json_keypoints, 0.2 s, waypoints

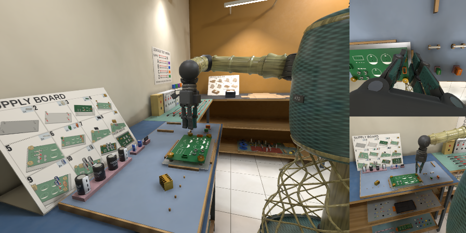R 615 -50 89, 2 9 -100, -58 -81 -9, 17. Base. Camera 627 648 300, 7 -97 -24, -100 -6 -5
{"arm": {"points": [611.7, -60.7, 208.6, 625.5, -34.9, 90.7, 603.9, -65.2, 87.5]}, "base": [0.0, 0.0, 0.000]}

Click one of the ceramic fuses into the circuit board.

{"arm": {"points": [609.0, -81.3, 210.3, 618.9, -44.9, 94.8, 610.8, -80.9, 88.8]}, "base": [-0.1, 0.0, 0.000]}
